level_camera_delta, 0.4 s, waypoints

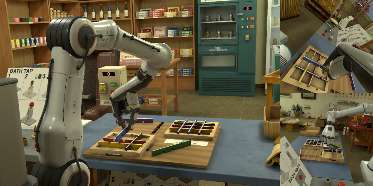R -67 381 1229, 3 100 0, -91 3 40, 0, tips 21 52 176, 23 76 178, 9 63 92, -14 60 82, -31 58 74. Base. Camera 464, -1 21 98, 100 5 0

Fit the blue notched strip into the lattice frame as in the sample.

R499513495497498501501t500505499i500494498m500500500r500500500l501499501 B500500500
